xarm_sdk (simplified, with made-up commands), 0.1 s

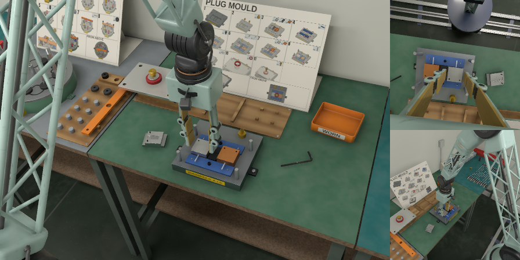R 595 -77 856, -1 0 -100, -1 100 0, 60. Base. Camera -55 -458 1672, 60 36 -72, 44 -90 -9
arm.set_servo_cartesian([595.4, -77.3, 856.2, 180.0, -0.5, -179.7])
arm.set_gripper_position(290)
base.move(0.0, 0.0, 0.0)

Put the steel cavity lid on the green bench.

arm.set_servo_cartesian([595.4, -77.4, 844.2, 180.0, -0.3, -179.7])
base.move(0.0, -0.2, 0.0)
